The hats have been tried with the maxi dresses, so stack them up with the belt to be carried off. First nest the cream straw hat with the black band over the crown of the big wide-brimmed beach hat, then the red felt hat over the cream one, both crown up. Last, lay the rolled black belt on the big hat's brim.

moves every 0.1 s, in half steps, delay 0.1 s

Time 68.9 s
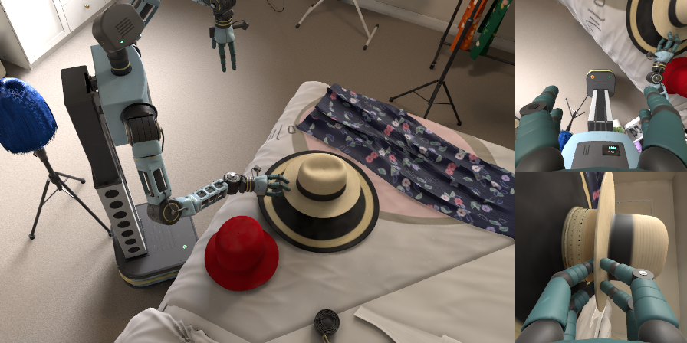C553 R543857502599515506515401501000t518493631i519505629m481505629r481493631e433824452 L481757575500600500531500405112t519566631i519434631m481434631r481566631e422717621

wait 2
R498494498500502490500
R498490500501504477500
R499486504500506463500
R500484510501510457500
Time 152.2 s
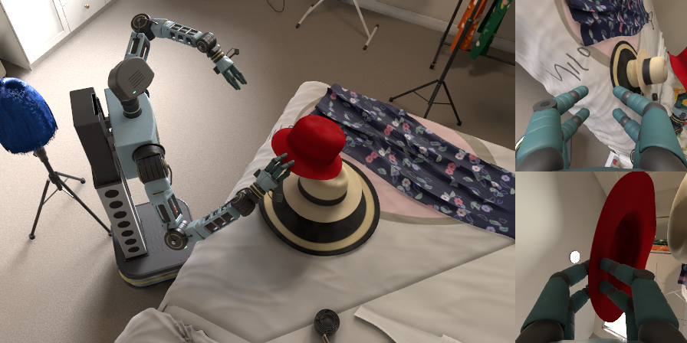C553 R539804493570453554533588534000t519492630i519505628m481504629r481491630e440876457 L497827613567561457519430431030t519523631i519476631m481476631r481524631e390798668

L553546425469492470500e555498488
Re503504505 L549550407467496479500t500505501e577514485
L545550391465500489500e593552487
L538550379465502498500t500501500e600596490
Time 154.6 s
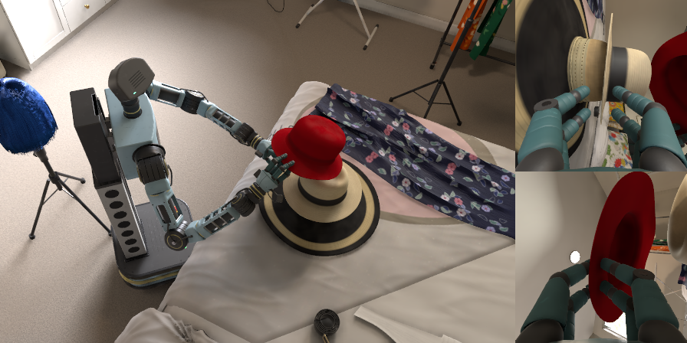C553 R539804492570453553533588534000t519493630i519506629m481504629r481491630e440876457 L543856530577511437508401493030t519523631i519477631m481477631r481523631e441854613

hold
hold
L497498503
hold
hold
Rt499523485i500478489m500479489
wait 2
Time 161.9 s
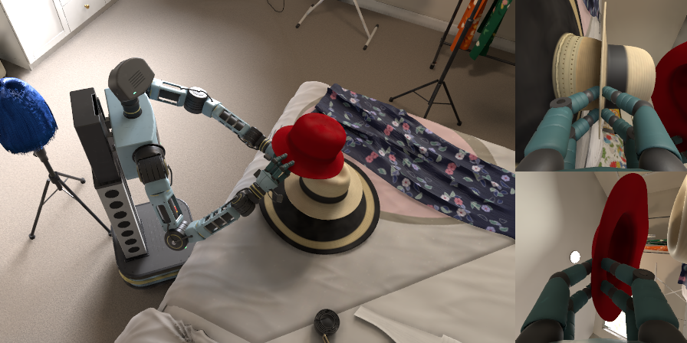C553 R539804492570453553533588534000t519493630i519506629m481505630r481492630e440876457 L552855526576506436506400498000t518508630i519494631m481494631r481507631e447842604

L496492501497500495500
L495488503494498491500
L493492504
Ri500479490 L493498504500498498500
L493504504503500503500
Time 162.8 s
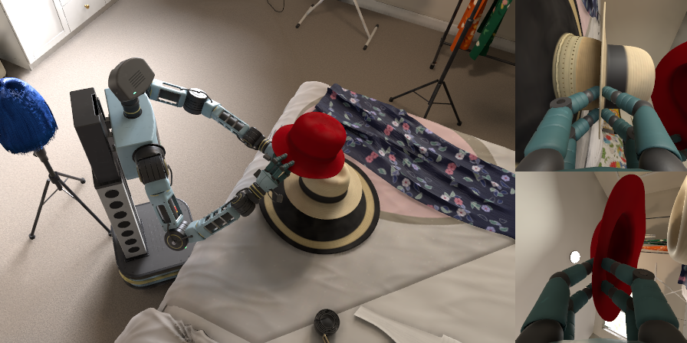C553 R539804492570453554533588534000t519494630i519507630m481505630r481492629e440876457 L552855526577506436506400498000t518507630i519494631m481494631r481507631e446844604

hold
Lt500486493i500522487m500523486r500477487
Lt500495498i500508496m500508496r500492496
Lt500501500i500499500m500499500r500501500
Lt500503500i500497500m500497500r500503500
L496498501t500505500i500496500m500496500r500505500
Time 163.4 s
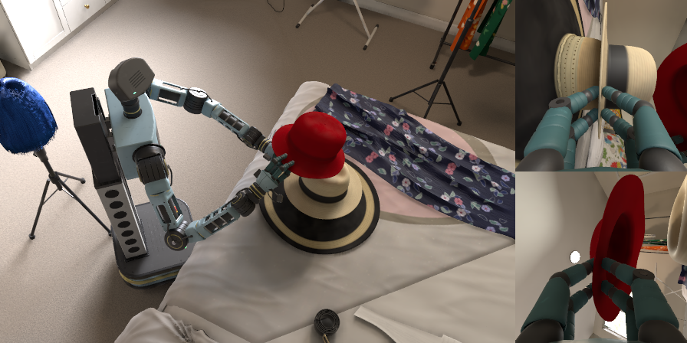C553 R539804492570453554533588534000t519494630i519507630m481505630r481492629e440876457 L552855526577507436507400497000t518509630i519492631m481492631r481508631e447843605

Lt500506500i500493499m500494499r500507499
Li500494500m500495500r500506500
Lt500502501i500496500r500504500
hold
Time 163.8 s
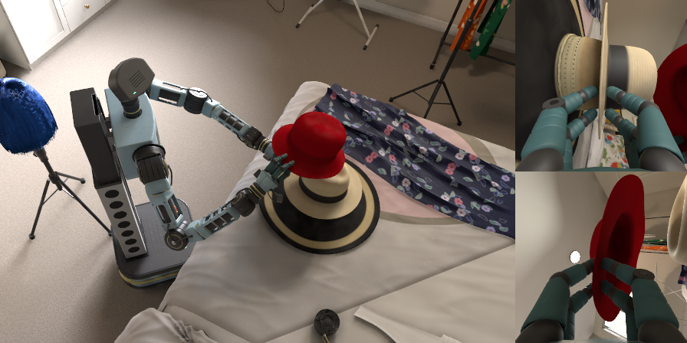C553 R539804492570453553533588534000t519494630i519507630m481505630r481492629e440876457 L552855526577507436507400497012t518515630i519486631m481486631r481514631e447843605

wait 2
L491500504
L486500509502500498500
L481500515
L481498515
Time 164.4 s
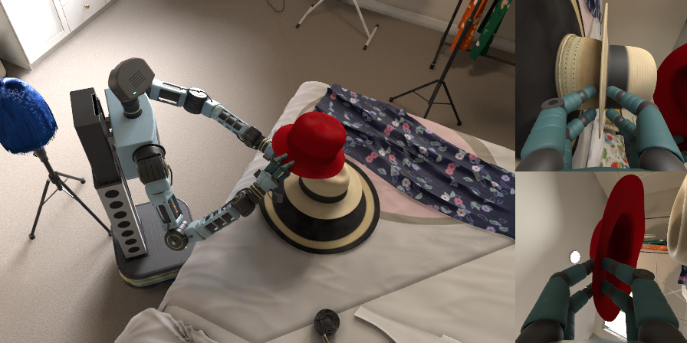C553 R539804492570453553533588534000t519494630i519507630m481505630r481492629e440876457 L551856526577507436507400497013t518514631i519486631m481486631r481515631e446845605

L486498511502500498500
L491498504
hold
hold
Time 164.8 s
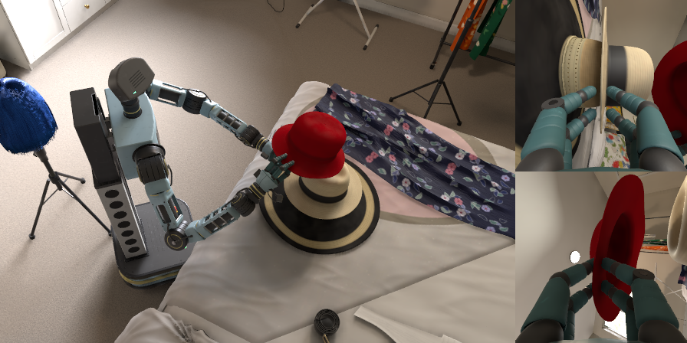C553 R539804492570453554533588534000t519494630i519507630m481505630r481492629e440876457 L549856528577507436506400496013t518514631i519486631m481486631r481515631e445848608

hold
L496496501t500495500i500505500m500505500r500496500
L496494501
Lt500495500m500505500r500496500
Lt500494500i500505500m500505500r500496500
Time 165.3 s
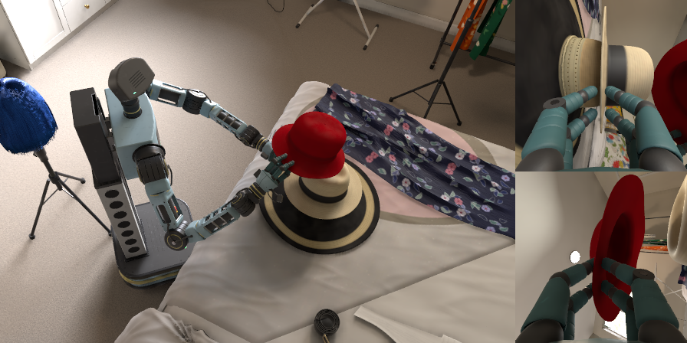C553 R539804492570453553533588534000t519494630i519507630m481505630r481492629e440876457 L549855528577507436505400496007t518511631i519488631m481488631r481513631e445848608

Lt500495500i500505500m500505500r500496500
Lt500497500i500505500m500505500r500496500
Lt500500499i500500499m500500499r500496500
R496498501502500498500 Lt500494497i500506497m500506497r500495498
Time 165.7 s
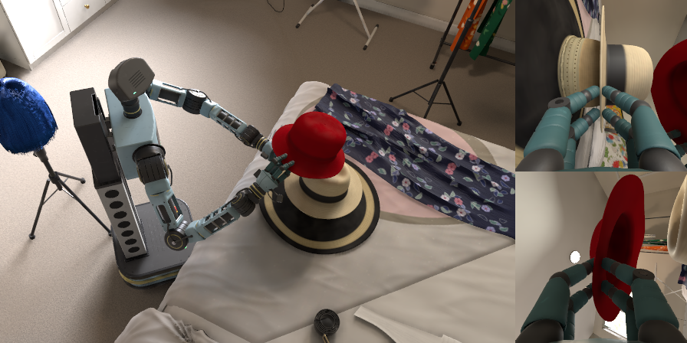C553 R539804492570453554533588534000t519494630i519507630m481505630r481492629e440876457 L549855528577507436505400496000t518508632i519491632m481492632r481509631e445848608

R498496500508500490500 Lt500486494i500518491m500518491r500484492
R502496500513502483500 Lt500480489i500529483m500529483r500475484
R519500494514502480500 Lt500479488i500531480m500531480r500472482
R540506485512502481500 Lr500473482
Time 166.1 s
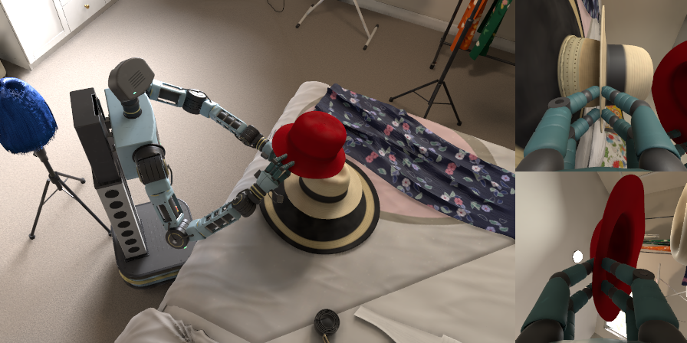C553 R540804492569449552536586537000t519494630i519507630m481505630r481492629e441879462 L549855528577507436505400496000t518506631i519493631m481493631r481507630e445848608

R560512476509500486500
R570514472506500490500
R569514470505500495500
R559512472503502495500
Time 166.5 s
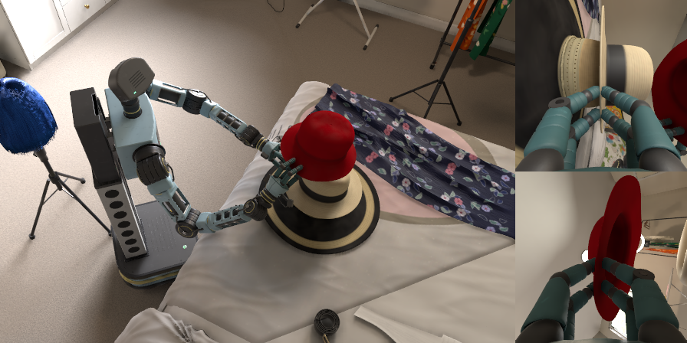C553 R549806488564440549544580541000t519494629i519507630m481505630r481493629e450880473 L549855528577507436505400496000t518506631i519493631m481493631r481506630e445848608

R539508481
R519502492i500477488m500478487r500532473
hold
hold
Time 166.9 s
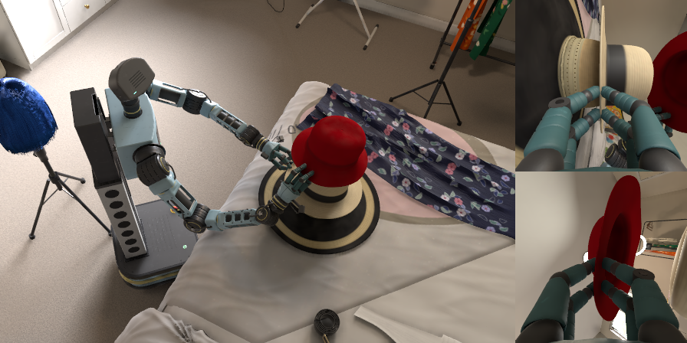C553 R557808485563438548545578542000t519494629i519507630m481505630r481493629e456877476 L549855528577507436505400496000t518506631i519493631m481493631r481506630e445848608

hold
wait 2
R495496503
hold
hold
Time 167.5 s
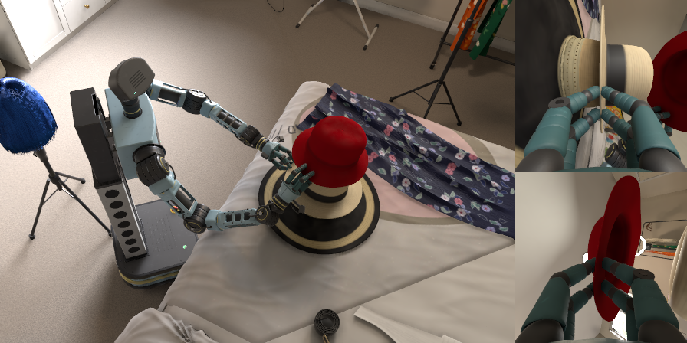C553 R557808485563439547545579542000t519494629i519507630m481505630r481493629e456877476 L549855528577507436505400496000t518506631i519493631m481493631r481506630e445848608

hold
R496518499500500498500
R496540499
R495556497497500497500
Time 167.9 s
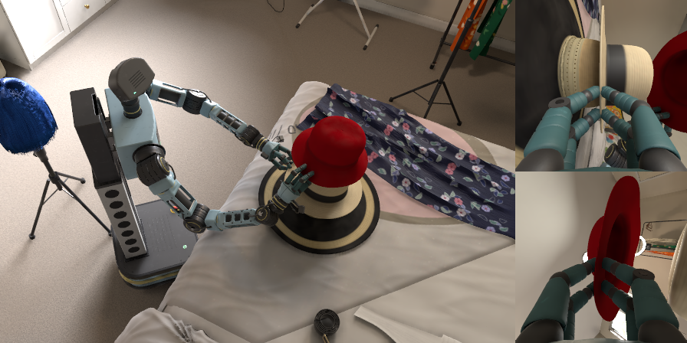C553 R557809485563439548545579542000t519494629i519507630m481505630r481493629e456877476 L549855528577507436505400496000t518506631i519493631m481493631r481506630e445848608

R496560499
R496556499496500499500
R496552501497498503500
R496548499497498503500
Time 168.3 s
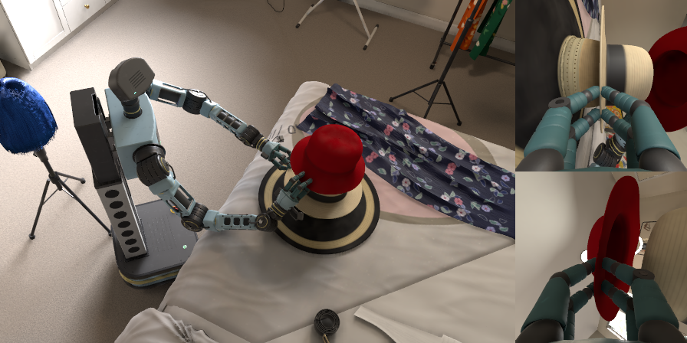C553 R557820484563439549546579540000t519494629i519507630m481505630r481493629e453879479 L549855528577507436505400496000t518506631i519493631m481493631r481506630e445848608

R494544499495500505500
R494540499495500505500
R494534501494500508500
R496530501494500508500
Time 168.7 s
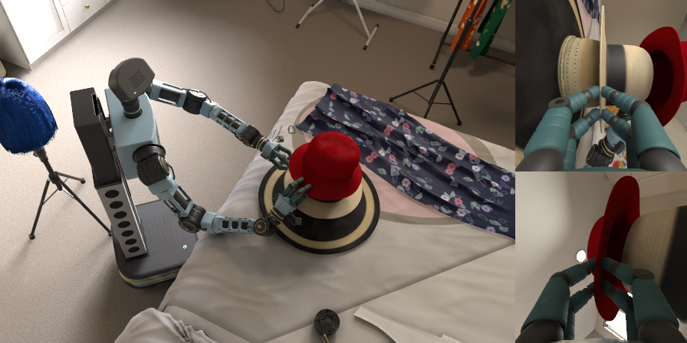C553 R556828484565443551543582538000t519494629i519507630m481505630r481493629e451881478 L549855528577507436505400496000t518506631i519493631m481493631r481506630e445848608

R496526501494500510500
R496516501495500507500
Rt499522485r500532474
R496500501
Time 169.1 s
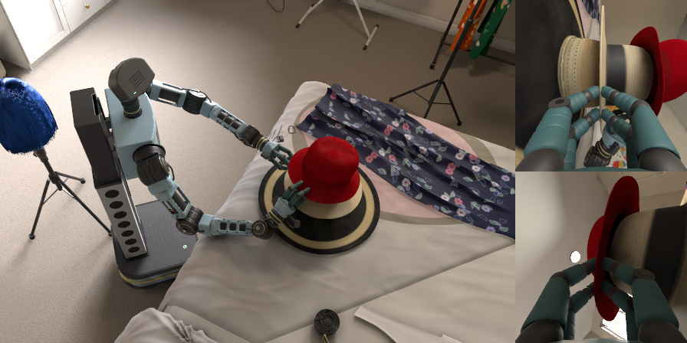C553 R556833484567448553538585535000t519494629i519507630m481505630r481493629e448881476 L549855528577507436505400496000t518506631i519493631m481493631r481506630e445848608

hold
hold
R496500501498500500500
R496504501495500505500
R496508501494500508500
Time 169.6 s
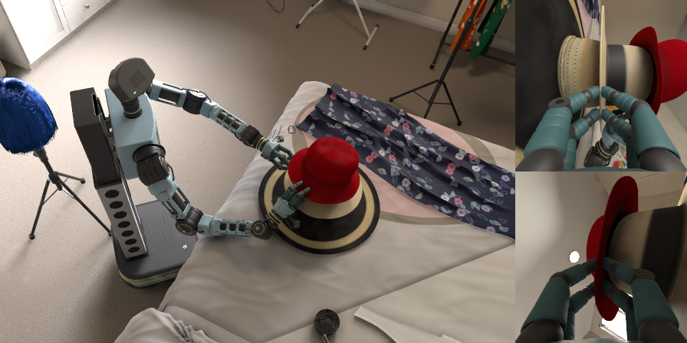C553 R556833484568449553538586534000t519494629i519507630m481505630r481493629e448881476 L549855528577507436505400496000t518506631i519493631m481493631r481506630e445848608

R496510501492500510500
R496510501492500510500
R494510501490500512500e492498481
R494510499490500512500i500476487m500477487
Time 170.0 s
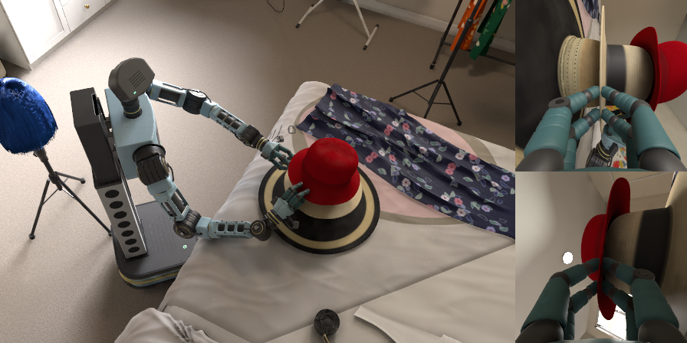C553 R556835484571456555532590530000t519494629i519507630m481505630r481493629e446881473 L549855528577507436505400496000t518506631i519493631m481493631r481506630e445848608

R494510499489500515500
R496510499487500517500
R496510499484500520500t500521487i500475486m500476486
R496510499482500522500
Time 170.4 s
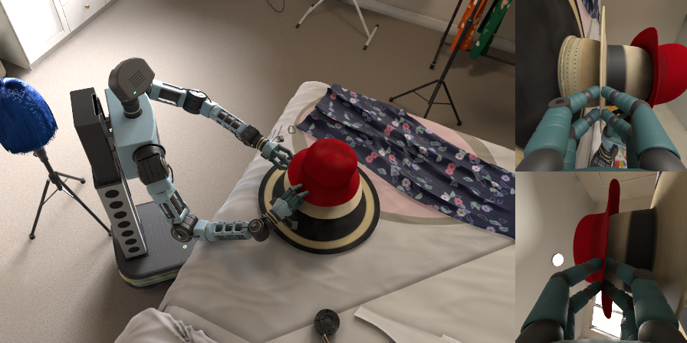C553 R556838484574467558524594524000t519495629i519508630m481506630r481494628e444880468 L549855528577507436505400496000t518506631i519493631m481493631r481506630e445848608

R494510499479500525500i500474485m500475485r500530476
R494508499478500530500 Lt500480489i500531479m500531479r500474483
R496506499476500532500t500519488i500472484r500529477
R496506499478500530500
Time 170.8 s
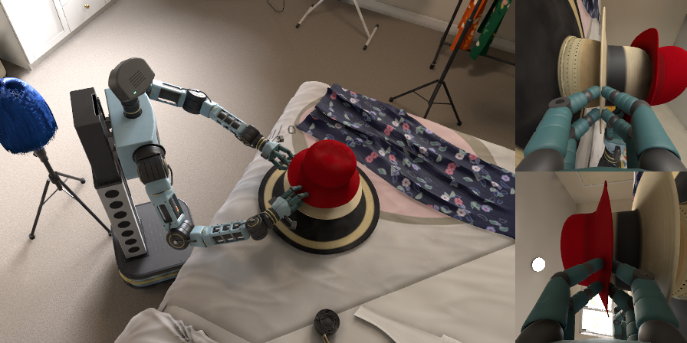C553 R556840484578486561509599512000t519496628i519509631m481506631r481495628e442876458 L549855528577507436505400495000t518506631i519493631m481493631r481506630e445848608

R496504499479500527500i500471482m500473484 L497498503
R496504499484500520500
Ri500470481m500473483r500528479
R498498500505500495500 L496498501500500500500
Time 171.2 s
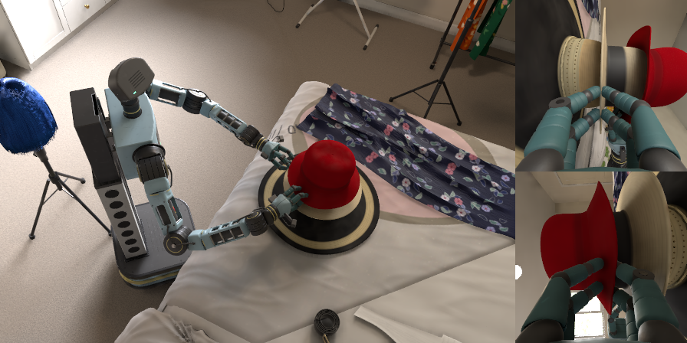C553 R556841484578503562495600502000t519496628i519509632m481507631r481495627e441868447 L549855528577507436505400495000t518506631i519493631m481493631r481506630e445848608

Ri500471482m500471482r500527480
hold
R496498501500502498500t499518489i500469480
hold
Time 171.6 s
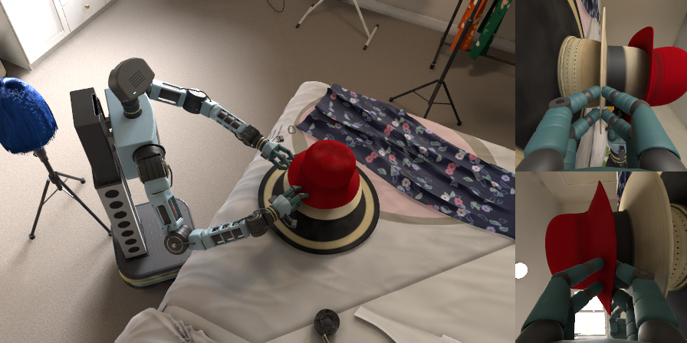C553 R556841484578498562499600505000t519496628i519510632m481507631r481495627e441870449 L549855528577507436505400495000t518506631i519493631m481493631r481506630e445848608

hold
R496500501506502490500t500516491i500473484m500476485r500524484
R497500503514502480500t500511494i500480489m500482490r500518489
R498500502517502476500t500508496i500484492m500486493r500514492
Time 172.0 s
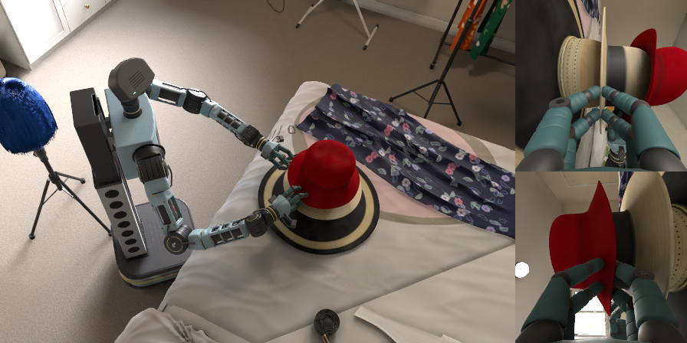C553 R556841484578494562502600507000t519496628i519509632m481507631r481495627e441871450 L549855528577507436505400495000t518506631i519493631m481493631r481506630e445848608

R499498504517500476500t500507497i500487494m500489495r500511495
Rt500505498i500490495m500491496r500508497
R497498503t500504499i500491496m500492497r500506498
Ri500492496m500493497r500505498
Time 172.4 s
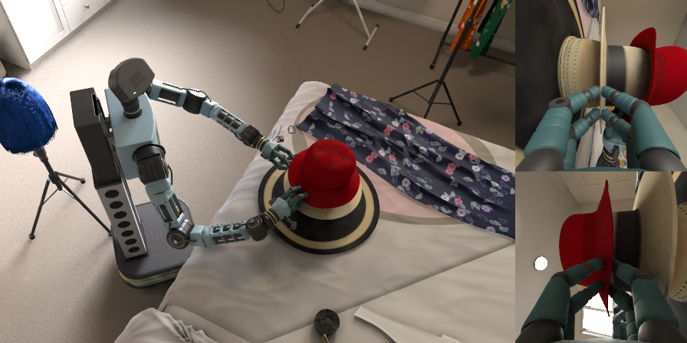C553 R556840484577480561514598515000t519495629i519510632m481507631r481494628e441877459 L549855528577507436505400495000t518506631i519493631m481493631r481506630e445848608

Rt500503499i500493497m500494497r500505498
Rr500504499
Ri500493497m500495498
Rt500502499i500494497r500503499
Ri500495498m500496498r500503499
Rt500501499i500498499m500498499r500501499
Rt500499500i500501500m500501500r500499500
Rt500497500i500503500m500503500r500497500
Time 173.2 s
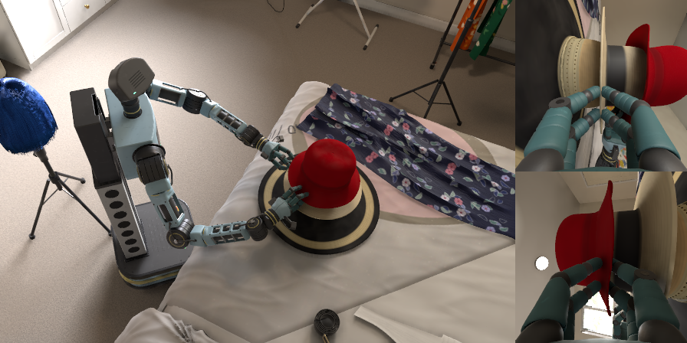C553 R556841484577479560514598516001t519494629i519511632m481508631r481493629e441877460 L549855528577507436505400495000t518506631i519493631m481493631r481506630e445848608

Rt500495501i500505500m500505500r500495501
Rt500492501i500504499m500507499r500491501
Rt500493501r500493501
Ri500501499m500503500r500497501
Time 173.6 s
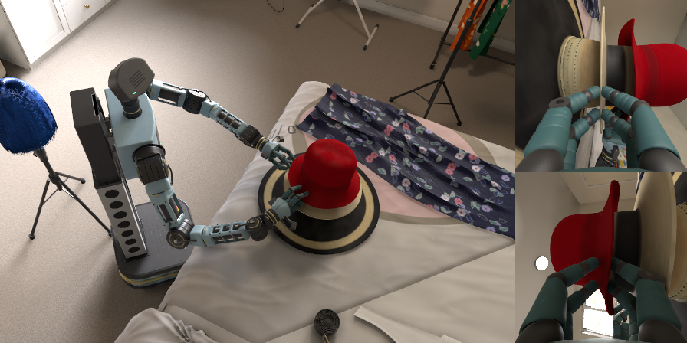C553 R556841484577479560514598516011t519488630i519516631m481514631r481487630e441877459 L549855528577507436505400495000t518506631i519493631m481493631r481506630e445848608

hold
Rr500500501
hold
R498498500494500508500
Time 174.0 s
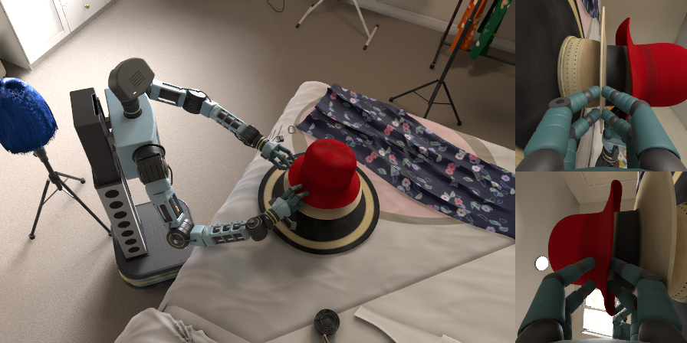C553 R556840484577479560514598516015t519485631i519516631m481516631r481485631e441877459 L549855528577507436505400495000t518506631i519493631m481493631r481506630e445848608

R496496501489500515500
R496496501486500520500
R496494501486500520500
hold
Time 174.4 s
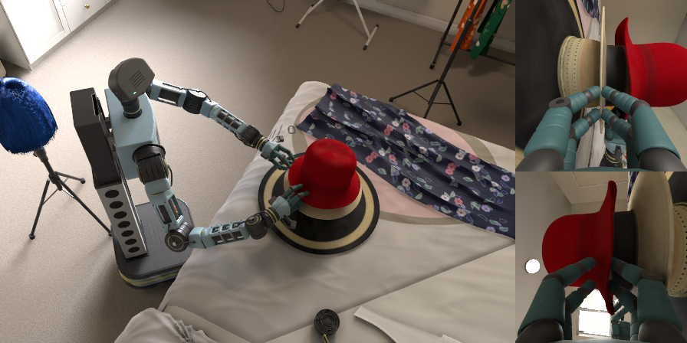C553 R556841484578489561506599510015t519485631i519516631m481516631r481484631e441874454 L549855528577507436505400495000t518506631i519493631m481493631r481506630e445848608

R498496502494500508500
hold
hold
R496498501
